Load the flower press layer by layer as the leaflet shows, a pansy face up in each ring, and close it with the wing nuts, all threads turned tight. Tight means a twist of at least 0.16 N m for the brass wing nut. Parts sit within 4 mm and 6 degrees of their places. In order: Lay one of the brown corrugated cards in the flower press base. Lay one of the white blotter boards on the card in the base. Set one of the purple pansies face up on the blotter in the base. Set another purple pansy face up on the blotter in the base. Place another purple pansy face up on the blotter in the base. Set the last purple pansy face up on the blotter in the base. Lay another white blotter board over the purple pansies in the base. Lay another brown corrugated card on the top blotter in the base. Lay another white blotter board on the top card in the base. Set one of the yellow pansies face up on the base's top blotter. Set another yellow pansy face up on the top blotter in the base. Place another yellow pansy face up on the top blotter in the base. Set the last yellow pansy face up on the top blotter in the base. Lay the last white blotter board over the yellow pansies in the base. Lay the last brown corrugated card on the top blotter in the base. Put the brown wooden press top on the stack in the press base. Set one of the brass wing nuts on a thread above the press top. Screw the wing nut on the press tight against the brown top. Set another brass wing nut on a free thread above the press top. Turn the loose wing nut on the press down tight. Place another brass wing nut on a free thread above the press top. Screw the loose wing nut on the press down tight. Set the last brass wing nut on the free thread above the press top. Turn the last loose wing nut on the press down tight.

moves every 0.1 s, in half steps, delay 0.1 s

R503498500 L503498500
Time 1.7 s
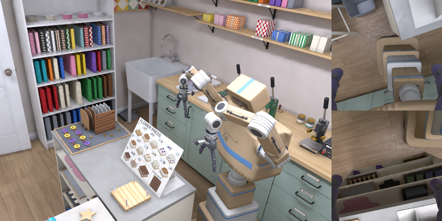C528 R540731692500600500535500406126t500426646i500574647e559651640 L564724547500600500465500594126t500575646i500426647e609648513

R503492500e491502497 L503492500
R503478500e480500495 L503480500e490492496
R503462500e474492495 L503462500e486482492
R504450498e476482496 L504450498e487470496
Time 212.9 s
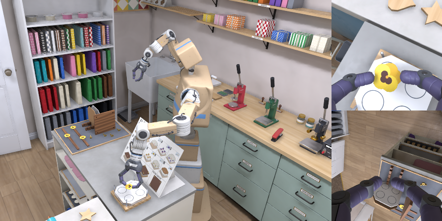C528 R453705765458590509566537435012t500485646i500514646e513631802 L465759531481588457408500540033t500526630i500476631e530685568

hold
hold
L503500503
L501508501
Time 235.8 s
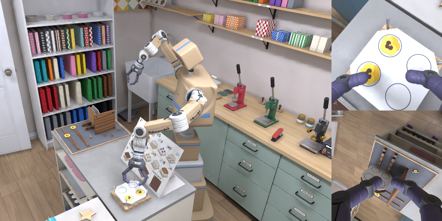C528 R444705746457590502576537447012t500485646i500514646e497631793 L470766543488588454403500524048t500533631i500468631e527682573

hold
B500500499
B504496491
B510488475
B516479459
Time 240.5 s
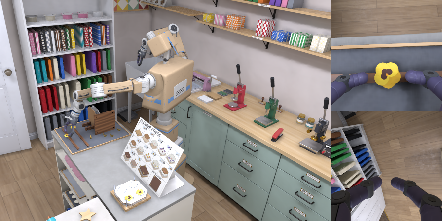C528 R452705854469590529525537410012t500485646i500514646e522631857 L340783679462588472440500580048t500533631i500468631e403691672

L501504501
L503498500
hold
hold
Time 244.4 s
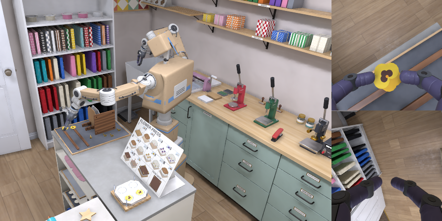C528 R451705853468591528525537411012t500485646i500514646e522631855 L344759662454588494488501599032t500525630i500477631e427686640

B460512551
B453514559
B451514561
B456513555
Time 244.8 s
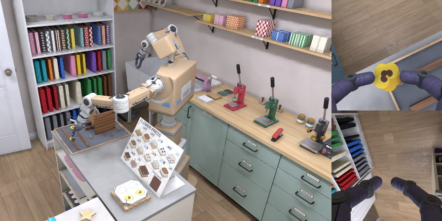C528 R450705832465590524537537415012t500485646i500514646e520631845 L369759629455588488475500597032t500525630i500477631e451686619

B465511544
B480507525
B490504513
B489508517
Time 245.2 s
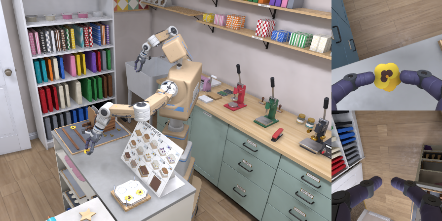C528 R451705812462590520547537420012t500485646i500514646e518632834 L396759600456588483463500593032t500525630i500477631e477686602

B481516531
B472523544
B466527553
B463529557
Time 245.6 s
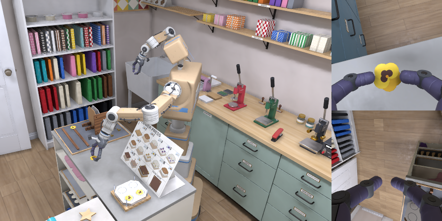C528 R449705794460591515555537425012t500485646i500514646e514631819 L416759577459588478454501589032t500525630i500477631e503686583

B465527554
B471523545
B480516532
B491508515
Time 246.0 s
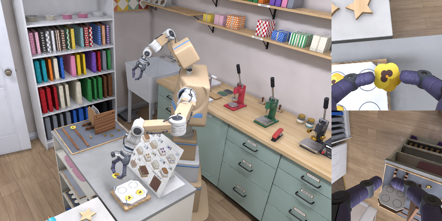C528 R452705766458590510565537434012t500485646i500514646e512632803 L451759547462588473441500581032t500525630i500477631e531686568

hold
hold
hold
hold
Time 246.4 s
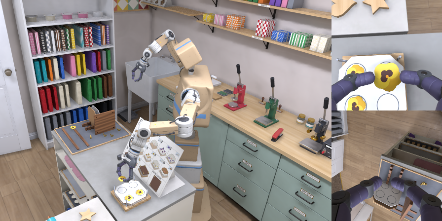C528 R451705764459591509567537435012t500485646i500514646e512632802 L453759545463588472440500580032t500525630i500477631e533686567

hold
hold
hold
hold
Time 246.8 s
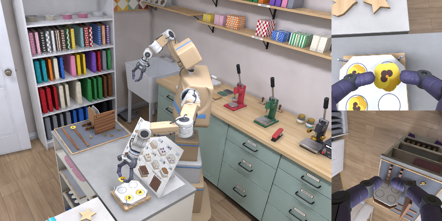C528 R452705764458590509566537435012t500485646i500514646e512631802 L454759545462588472440500580032t500525630i500477631e533686567

hold
hold
hold
hold
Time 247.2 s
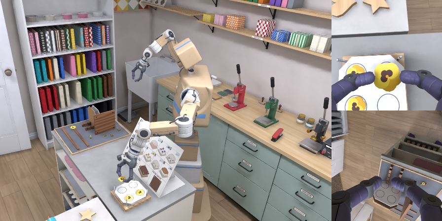C528 R452705764458590509566537435012t500485646i500514646e512631802 L454759545463588472440500580032t500525630i500477631e533686567

L503502503
L501508501
L503518500
L503528500
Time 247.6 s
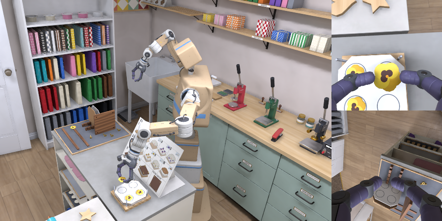C528 R452705764458590509566537435012t500485646i500514646e512631802 L454761545463588472440500580032t500525630i500477631e533686567

L500536500
L500540500
L501542501
L503538500i500505497
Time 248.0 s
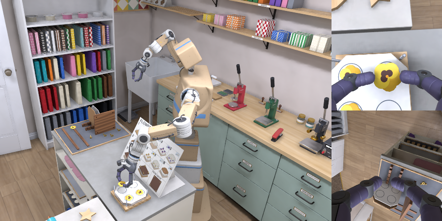C528 R452705764458590509566537435012t500485646i500514646e512631802 L453770544463588472440501580032t500525630i500477631e530688568

L503532500
L501524501
L501512501i500503498
L503504503i500503499
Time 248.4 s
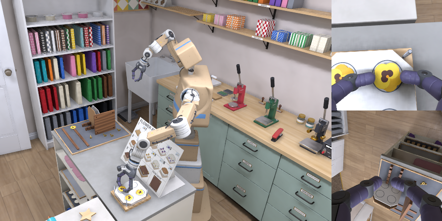C528 R452705764458590509566537435012t500485646i500514646e512631802 L453776544463588472440500580032t500526630i500477630e529688568

L503498503501500501500
hold
hold
hold
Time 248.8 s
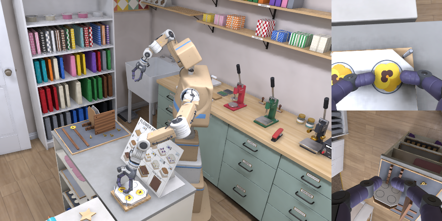C528 R452705764458590509566537435012t500485646i500514646e512631802 L453777544462588472440500580032t500526630i500477630e529689568

hold
hold
L504496501
hold
L503496500
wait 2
